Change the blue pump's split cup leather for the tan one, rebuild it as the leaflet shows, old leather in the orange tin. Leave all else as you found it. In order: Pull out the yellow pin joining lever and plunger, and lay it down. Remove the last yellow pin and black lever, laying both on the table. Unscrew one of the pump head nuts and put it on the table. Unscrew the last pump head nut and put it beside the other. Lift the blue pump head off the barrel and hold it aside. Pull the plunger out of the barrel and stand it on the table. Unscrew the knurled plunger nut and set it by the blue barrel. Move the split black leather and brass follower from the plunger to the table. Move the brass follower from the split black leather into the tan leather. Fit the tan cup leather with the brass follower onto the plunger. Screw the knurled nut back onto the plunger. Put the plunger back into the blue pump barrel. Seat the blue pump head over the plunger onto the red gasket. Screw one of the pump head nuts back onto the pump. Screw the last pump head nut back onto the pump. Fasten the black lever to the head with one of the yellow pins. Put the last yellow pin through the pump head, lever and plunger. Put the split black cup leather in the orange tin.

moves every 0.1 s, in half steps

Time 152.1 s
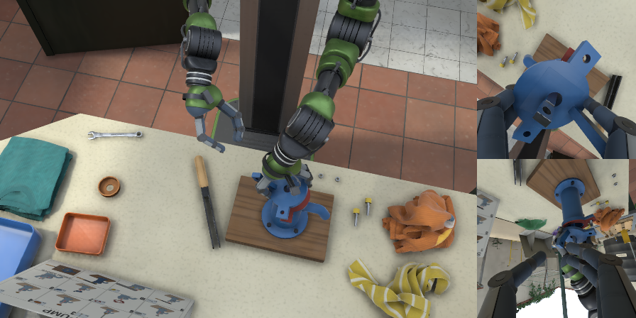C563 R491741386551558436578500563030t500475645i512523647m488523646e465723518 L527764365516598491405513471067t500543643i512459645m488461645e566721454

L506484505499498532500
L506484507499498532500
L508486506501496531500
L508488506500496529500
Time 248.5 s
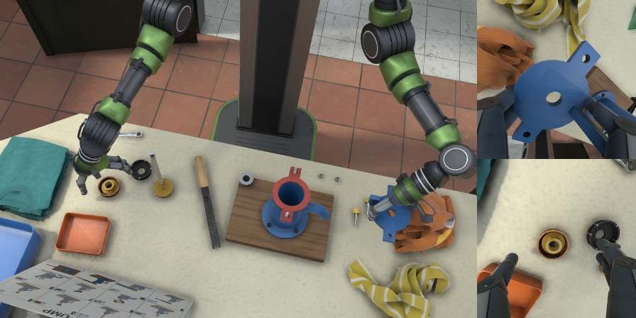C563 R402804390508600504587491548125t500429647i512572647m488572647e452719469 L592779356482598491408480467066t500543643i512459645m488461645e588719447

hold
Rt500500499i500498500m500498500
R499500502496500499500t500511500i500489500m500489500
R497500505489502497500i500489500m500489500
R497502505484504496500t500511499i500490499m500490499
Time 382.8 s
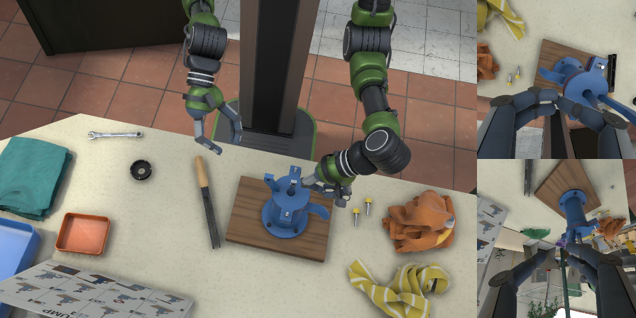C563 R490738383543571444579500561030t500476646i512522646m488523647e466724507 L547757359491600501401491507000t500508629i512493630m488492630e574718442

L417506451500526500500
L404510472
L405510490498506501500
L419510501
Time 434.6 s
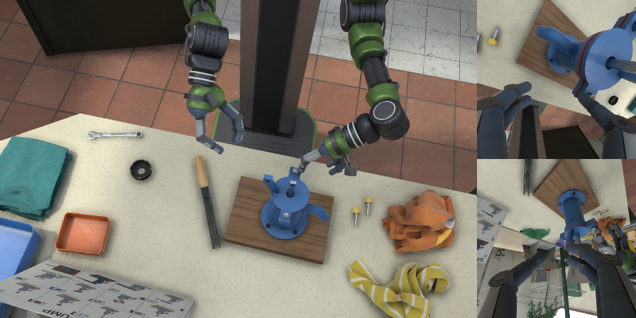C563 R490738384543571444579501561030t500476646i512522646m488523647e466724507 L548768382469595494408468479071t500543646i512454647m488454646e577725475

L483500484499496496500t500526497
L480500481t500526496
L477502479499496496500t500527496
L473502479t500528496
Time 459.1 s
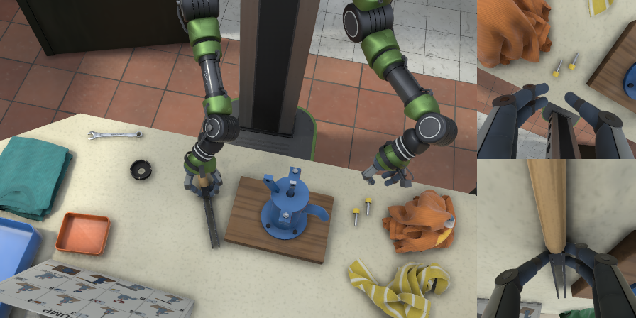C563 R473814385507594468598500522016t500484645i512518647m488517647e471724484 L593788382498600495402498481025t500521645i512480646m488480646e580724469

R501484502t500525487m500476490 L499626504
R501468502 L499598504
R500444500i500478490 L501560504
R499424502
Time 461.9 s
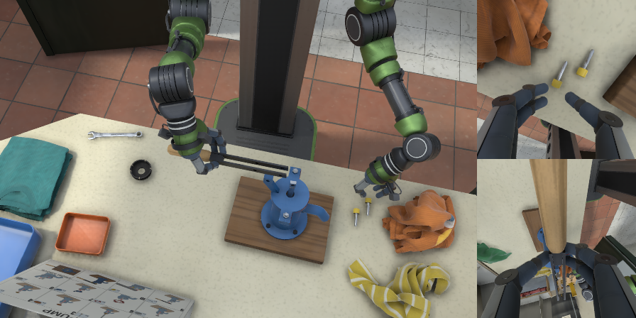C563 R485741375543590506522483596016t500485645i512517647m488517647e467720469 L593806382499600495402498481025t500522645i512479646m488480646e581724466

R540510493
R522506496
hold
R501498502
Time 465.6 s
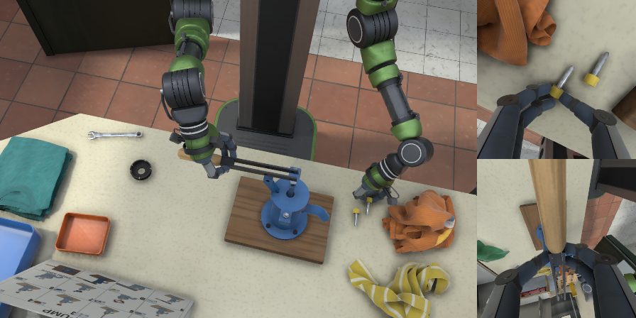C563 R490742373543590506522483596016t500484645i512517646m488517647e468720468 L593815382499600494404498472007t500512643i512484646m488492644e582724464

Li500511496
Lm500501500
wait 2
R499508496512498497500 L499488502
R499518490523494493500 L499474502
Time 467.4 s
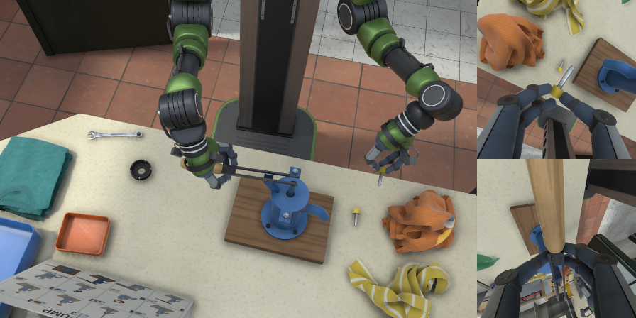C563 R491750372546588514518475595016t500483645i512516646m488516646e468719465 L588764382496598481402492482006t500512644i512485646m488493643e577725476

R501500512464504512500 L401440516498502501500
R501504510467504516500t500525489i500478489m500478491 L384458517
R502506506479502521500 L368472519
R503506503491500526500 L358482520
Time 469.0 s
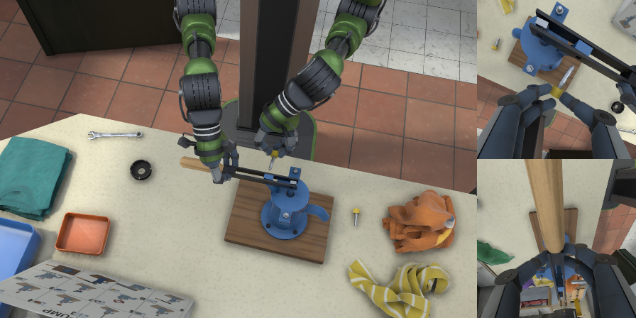C563 R491752373531595497522496598016t500483646i512516646m488516646e470722475 L519753386496598480402492483006t500512644i512485646m488493643e575725475

Li500513495
hold
hold
hold
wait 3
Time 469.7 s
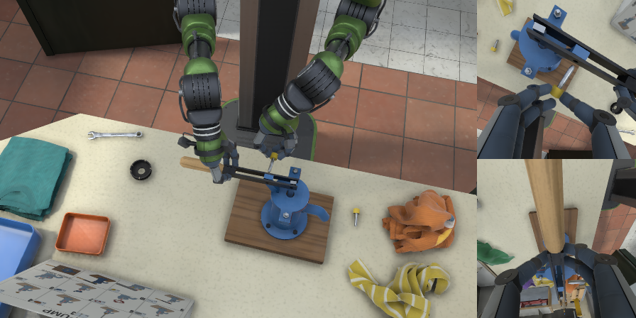C563 R491752373531595497522496598016t500483646i512516646m488516646e470722475 L519752385495598480402492483006t500512644i512485646m488493643e574725474

hold
R501498504496502501500 L499498502501492502500
R502498506492502500500 L497498503501484504500
R502500508490504501500
R502500508489504499500
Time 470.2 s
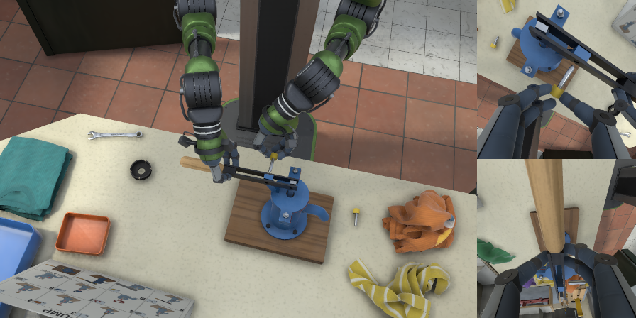C563 R491752373531595494523499597016t500483646i512516646m488516646e470723477 L518752385495598481403491478006t500512644i512485646m488493643e575725475

hold
hold
hold
R499496502498500501500
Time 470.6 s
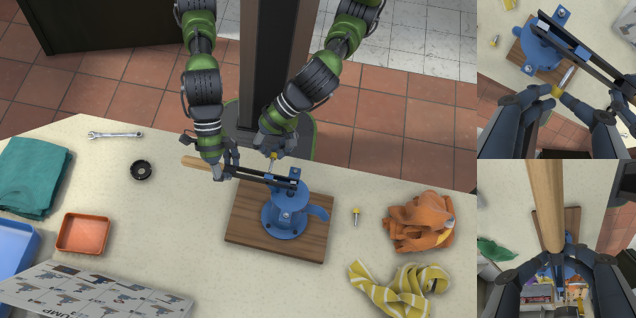C563 R492753374531595491524502597016t500483646i512516646m488516646e470723479 L518752385495598480403490476006t500512644i512485646m488493643e575725475

hold
hold
hold
hold
hold
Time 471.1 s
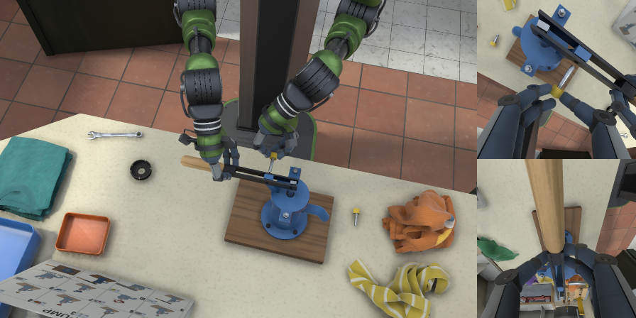C563 R491753374531595490524502597016t500483646i512516646m488516646e470723480 L518752385495598480403490476006t500512644i512485646m488493643e575725475

L503498503
hold
hold
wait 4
Lt500494499i500513494m500501500
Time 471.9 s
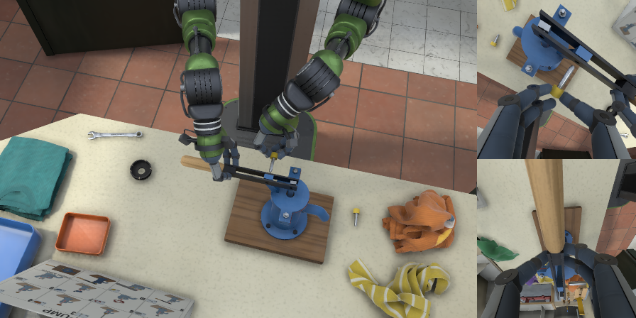C563 R491753374531595490524502597016t500483646i512516646m488516646e470723480 L519752385495598480403490476006t500512644i512485646m488493643e575725475

hold
hold
Lt500492497
R501498502 L498498501
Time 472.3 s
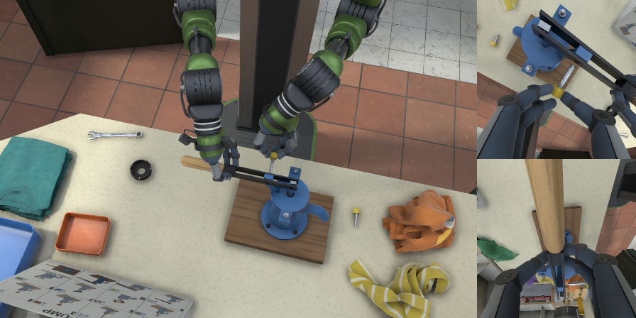C563 R491753374531595490524502597016t500483646i512516646m488516646e470723480 L519752385495598480403490476007t500514645i512487645m488494643e575725475

L497498497
L496498495
L498500492
L497500490
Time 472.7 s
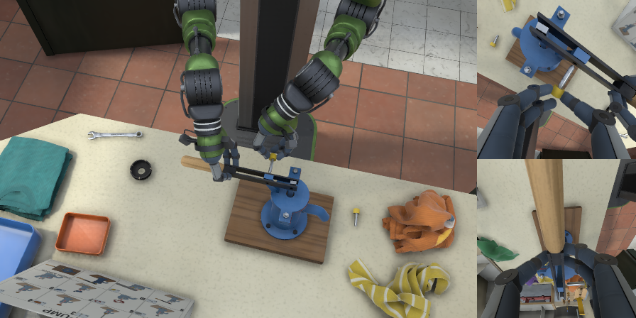C563 R492753374531595490524502597016t500483646i512516646m488516646e470723480 L518752385495598480403490476006t500513645i512486645m488494643e574725474

L497498488
R501496504t500526488m500479491 L496498487
L496498487
L498498486
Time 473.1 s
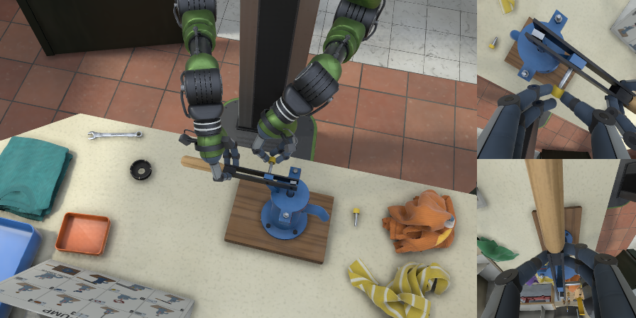C563 R492753374531595490524502597016t500483646i512516646m488516646e470723480 L518752382495598480403490476006t500513645i512486645m488494643e573725472

L496498487
L496498487
L496498487
L497498488
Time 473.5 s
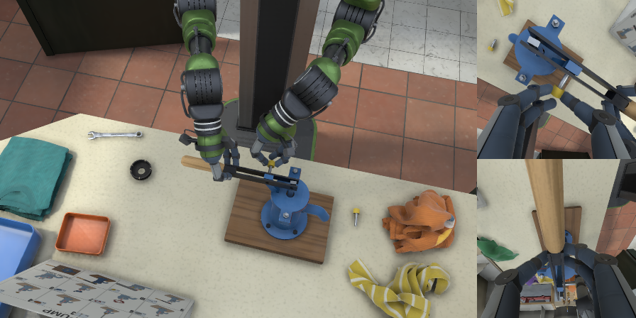C563 R492753374531595490524502597016t500483646i512516646m488516646e470723480 L517752380495598481403490476006t500513645i512486645m488494643e572724470

L497498488
L497498488
L498498486
L498498486
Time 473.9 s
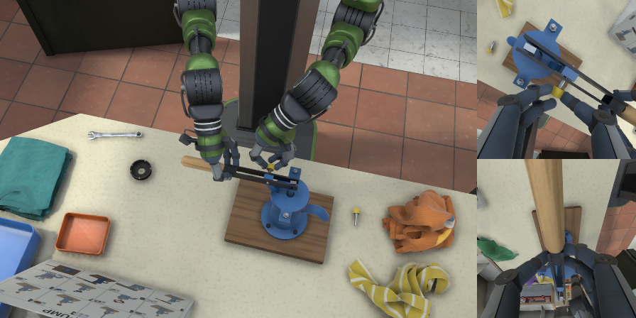C563 R492753374531595490524502597016t500483646i512516646m488516646e470723480 L517752377495598481403490476006t500513645i512486645m488494643e571724468

L496498487
L496500487t500491496i500512496m500501500
L497498490
L498498494
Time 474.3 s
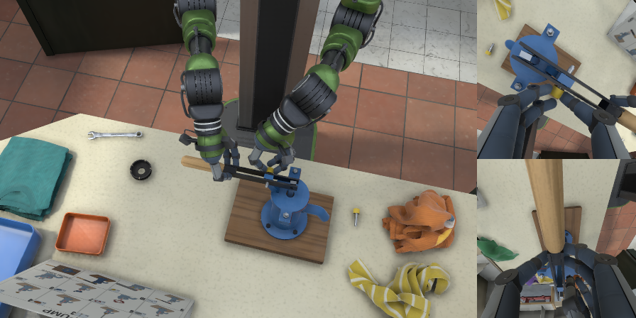C563 R492753374531595490524502597016t500483646i512516646m488516646e470723480 L516752375495598481403491476006t500513645i512486646m488494643e571724466

hold
hold
hold
hold
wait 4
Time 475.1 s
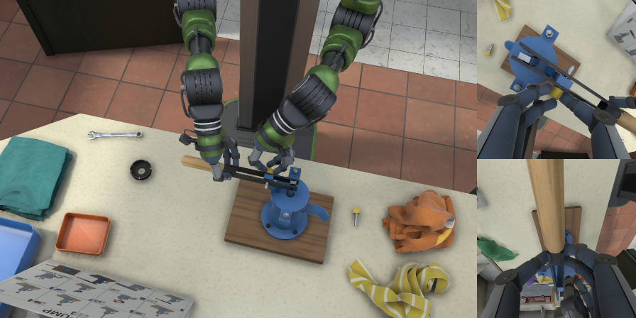C563 R492753374531595490524502597016t500483646i512516646m488516646e470723480 L516752375495598480403490477005t500512644i512485646m488495643e570724465

Lt500496499i500507498
Lt500499500i500501500
Lt500502500i500499500m500498500
Lt500503500i500498500m500497500
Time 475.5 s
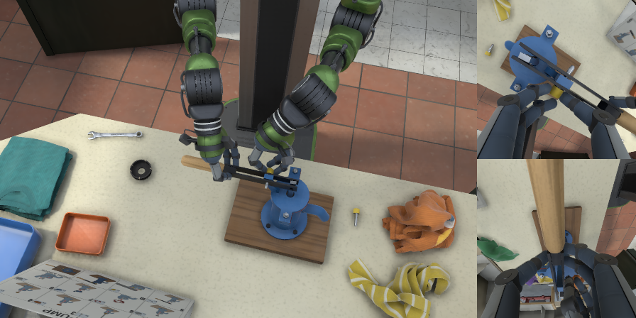C563 R492753374531595490524502597016t500483646i512516646m488516646e470723480 L516752375495598480403490477007t500513645i512484647m488494643e570724465

Lt500504500i500497499m500496500
hold
hold
Lt500504500i500501500
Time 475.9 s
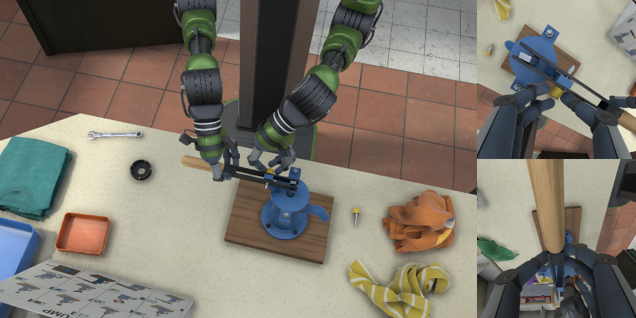C563 R492753374531595490524502597016t500483646i512516646m488516646e470723480 L516752375495598480403490477011t500514644i512481646m488491643e570724465

L501498512t500508501i500498501m500493502
L507498531t500510502m500491503
L516500549t500510502m500491502
L528500561t500504501m500494501
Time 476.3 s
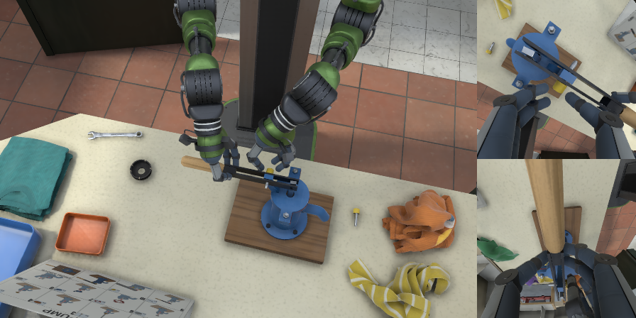C563 R492753374531595490524502597016t500483646i512516646m488516646e470723480 L517752378495598480403490476025t500523645i512480647m488483646e572724468

L553502553502500499500t500499500m500496501
L585506534504502499500
L614510511508502498500
L634514495510502497500
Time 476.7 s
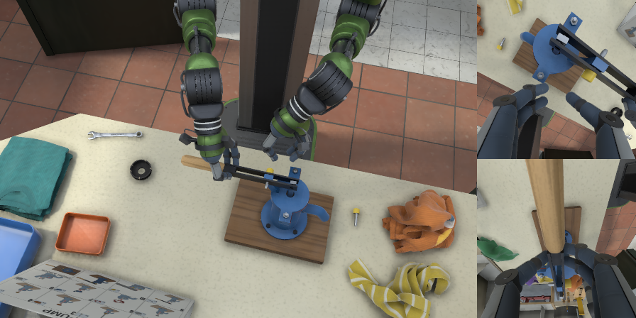C563 R492753374531595490524502597016t500483646i512516646m488516646e470723480 L528753384495598482403491477026t500523646i512480647m488480647e576725476

L644514485509504495500
L649514484509504495500
L651514483509504495500
L652514485509504495500
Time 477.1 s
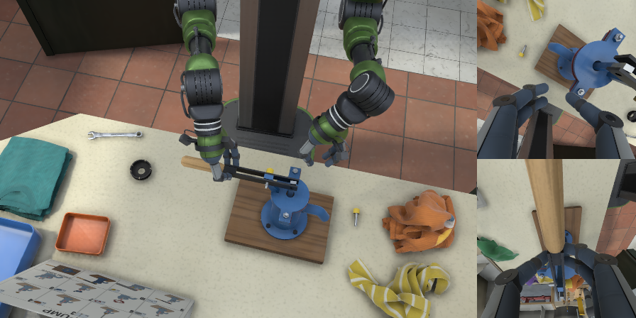C563 R492753374531595490524502597016t500483646i512516646m488516646e470723480 L550756381496599487403493478026t500523645i512480647m488480647e576725476

L647518484509504495500
L637528485509504495500
L618542484509504495500
L600560486
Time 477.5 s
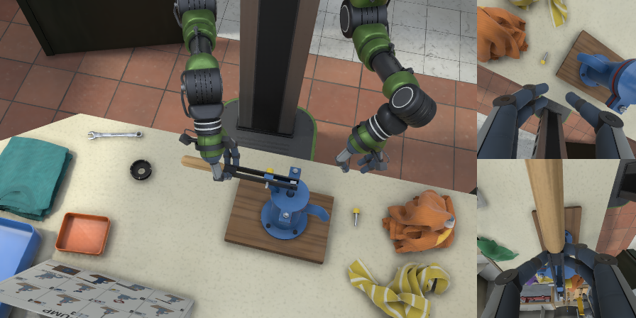C563 R492753374531595490524502597016t500483646i512516646m488516646e470723480 L572760379498600492402496480026t500523645i512480647m488480647e578725470

L578580488505502496500
L555600490
L533618491
L516632491
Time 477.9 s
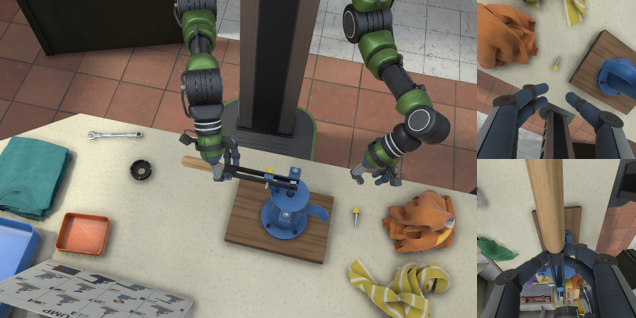C563 R492753374531595490524502597016t500483646i512516646m488516646e470723480 L583774376498600494402497481026t500523645i512480647m488480647e580724467

Rt500526487i500479490 L506642492
L500646494
L498632494
L497608497
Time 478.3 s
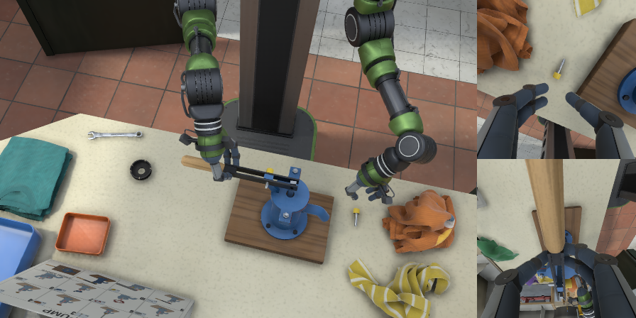C563 R492753374531595490524502597016t500483645i512516646m488516646e470723480 L583797375499600495402498481026t500523645i512480647m488480647e580724463

L498574499
L498540501
L499516502
hold
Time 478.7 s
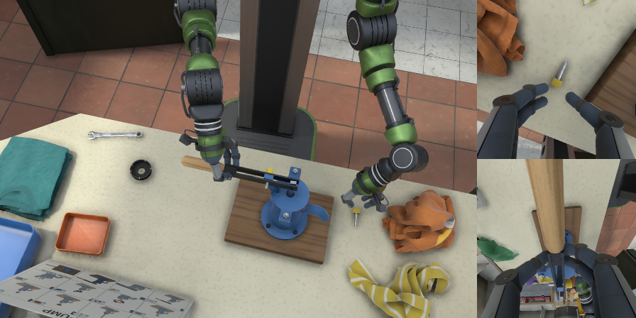C563 R492753374531595490524502597016t500483645i512516646m488516646e470723480 L583806374499600494402498481026t500523645i512480647m488480647e581723460

hold
hold
hold
hold
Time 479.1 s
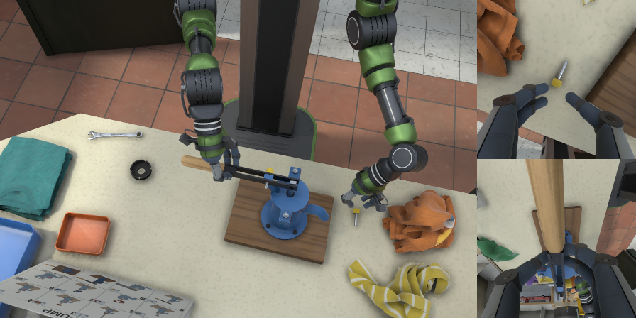C563 R492753374531595490524502597016t500483645i512516646m488516646e470723480 L583806374499600494402498481026t500523645i512480647m488480647e581723461

hold
L498498501
hold
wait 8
L499514502500496500500
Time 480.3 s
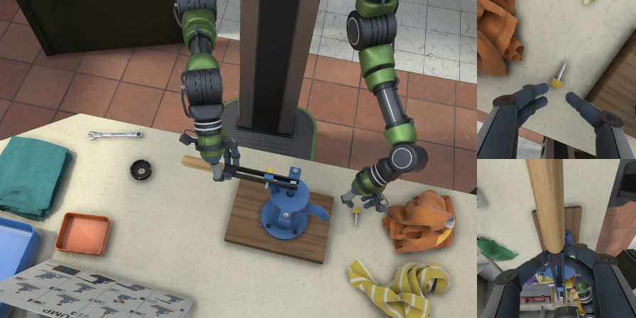C563 R492753374531595490524502597016t500483645i512516646m488516646e470723480 L583806374499600494402498481026t500523645i512480647m488480647e581723460

L498528501500492500500
L500538500500488500500
L500538500500488500500
L500534500
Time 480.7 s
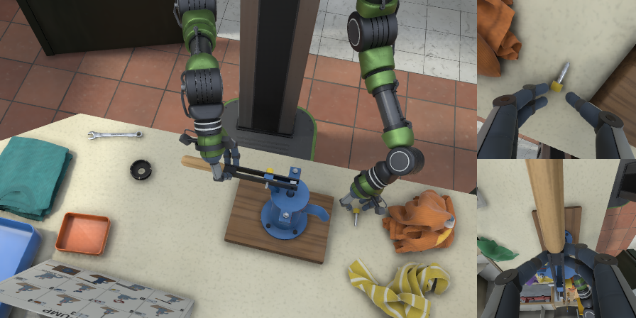C563 R492753374531595490524502597016t500483645i512516646m488516646e470723480 L583811374499600494403498476026t500523645i512480647m488480647e581723459

L501526502
L499516502
hold
L499502502
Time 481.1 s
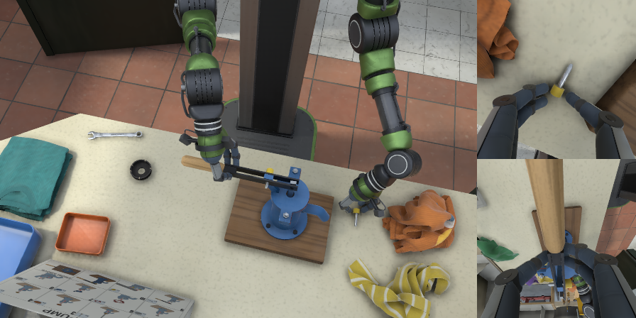C563 R492753374531595490524502597016t500483645i512516646m488516646e470723480 L583815374499600494403498474026t500523645i512480647m488480646e582722457

Lt500496500i500504500m500504500
Lt500489500i500505500m500510500
Li500505500
Lt500495500i500505500m500504500
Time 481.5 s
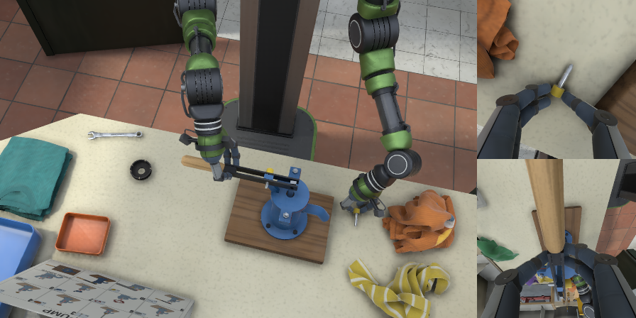C563 R492753374531595490524502597016t500483645i512516646m488516646e470723480 L583815374500600495403498474013t500514646i512483647m488486646e582722457

Li500502500m500503501
Lt500496498i500505498m500501499
Lt500491496i500508497m500504498
Lt500488495i500510496m500506497
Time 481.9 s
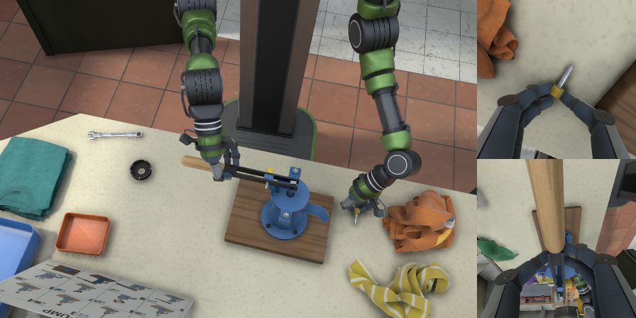C563 R492753374531595490524502597016t500483645i512516646m488516646e470723480 L583815374499600494403498474009t500512645i512484647m488489645e582722457

L499498502m500506498
L499488502t500491496i500511496
L499474504498500501500
L502448506496500501500t500492497i500513496
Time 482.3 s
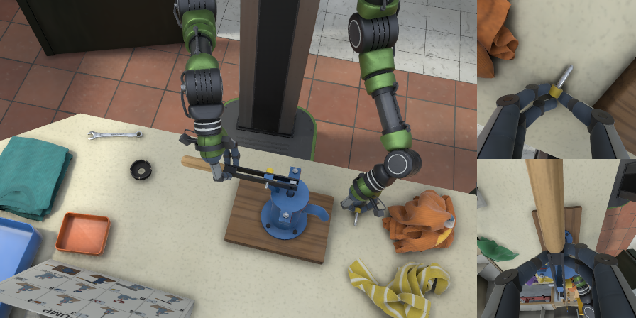C563 R492753374531595490524502597016t500483645i512516646m488516646e470723480 L583814374499600494403498474004t500510644i512483647m488495643e582723458

L502422508494502502500
L503390510492504502500
L501368512490506503500
L501354512490508503500
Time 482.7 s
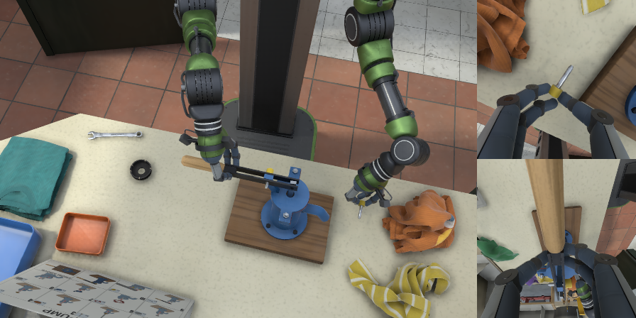C563 R492753374531595490524502597016t500483645i512516646m488516646e470723480 L583799375498600490403496476004t500510644i512483647m488495643e580724466

L501348512488508501500
L498350513490508501500
L490356515488508501500
L476370519490506503500
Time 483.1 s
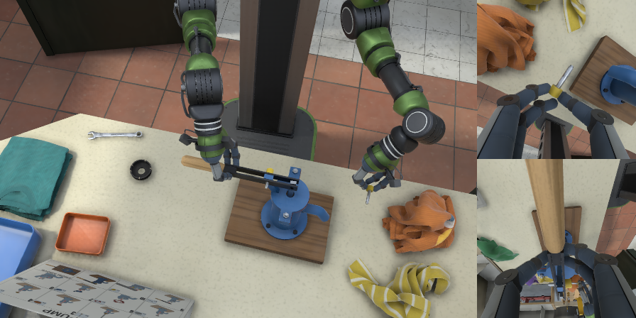C563 R492753374531595490524502597016t500483645i512516646m488516646e470723480 L583776376497599484402494481004t500510644i512483647m488495643e578725472

L461384522490506503500i500514494
L440402524
L422418525496504501500
L400440529
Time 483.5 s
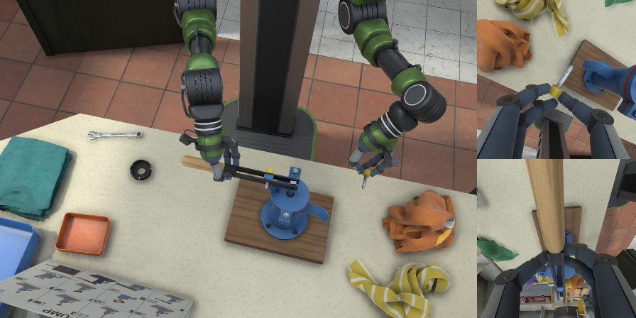C563 R492753374531595490524502597016t500483645i512516646m488516646e470723480 L575760379495598480402492483004t500510644i512483647m488495643e577725476

L384456531
L368468534
L361478536
L358482535
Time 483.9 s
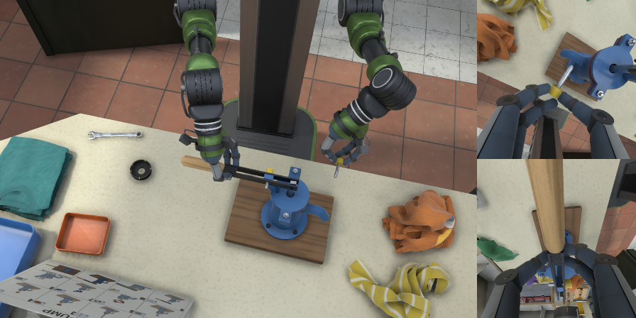C563 R492753374531595490524502597016t500483645i512516646m488516646e470723480 L556754383496598480402493484004t500510644i512483647m488495643e577725481

L364486533
L387488520
L416490504
L447494482
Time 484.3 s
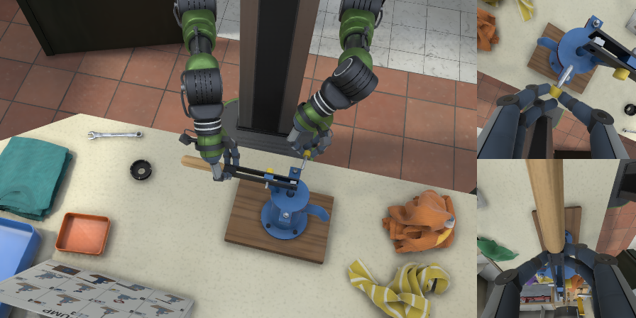C563 R492753374531595490524502597016t500483645i512516646m488516646e470723480 L537752387496598480402493484004t500510644i512483647m488495643e577725481

L470496469
L486498473
hold
hold
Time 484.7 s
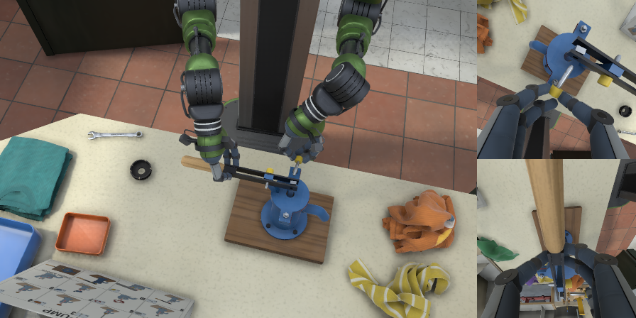C563 R492753373531595490524502597016t500483645i512516646m488516646e470723480 L533752383495598480402492484004t500510644i512483647m488495643e576725476

hold
hold
Lt500493498i500515495
hold
